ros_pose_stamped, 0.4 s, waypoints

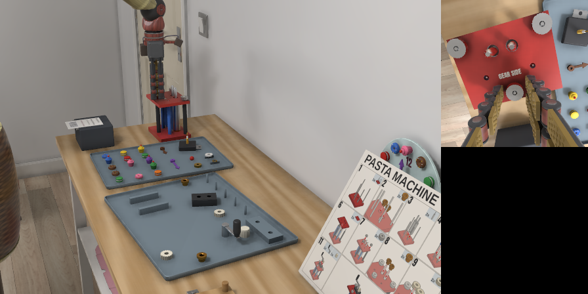R 755 170 162, 0 1 -100, -40 -91 -1, 31. Base. Camera -209 -1566 745, 54 76 -37, 81 -58 -1
pose: {position: {x: 0.7546, y: 0.1701, z: 0.1618}, orientation: {x: -0.978, y: 0.206, z: 0.002, w: 0.004}}
gripper: {position: 0.0315}
base: {forward: 0.0000, left: 0.0000, turn_left: 0.000}

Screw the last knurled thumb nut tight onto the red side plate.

pose: {position: {x: 0.7545, y: 0.1701, z: 0.1616}, orientation: {x: -0.978, y: 0.207, z: 0.002, w: 0.002}}
gripper: {position: 0.0112}
base: {forward: 0.0001, left: 0.0000, turn_left: 0.000}
